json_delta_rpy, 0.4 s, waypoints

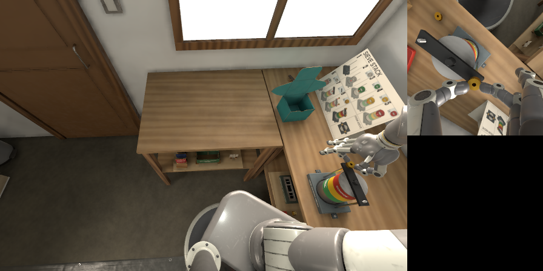R 494 -184 207, -1 -9 -100, 35 93 -8, 19, tips 0 -24 158, 30 95 176, 0 19 160, -30 103 174. Base. Camera -3 190 874, 41 24 -88, 51 -86 0

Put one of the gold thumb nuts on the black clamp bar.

{"arm": {"position": {"x": -1.7, "y": -1.0, "z": 0.0}, "rotation": {"roll": 3.7, "pitch": -0.9, "yaw": -48.1}, "grip": 0.03, "thumb": {"thumb_x": 0.0, "thumb_y": 9.7, "thumb_z": -4.7}, "index": {"index_x": 0.0, "index_y": -0.3, "index_z": 0.1}, "middle": {"middle_x": 0.0, "middle_y": -14.7, "middle_z": -7.0}, "ring": {"ring_x": 0.0, "ring_y": 5.2, "ring_z": -3.9}}, "base": {"forward": -0.1, "left": 0.0, "turn_left": 0.0}}
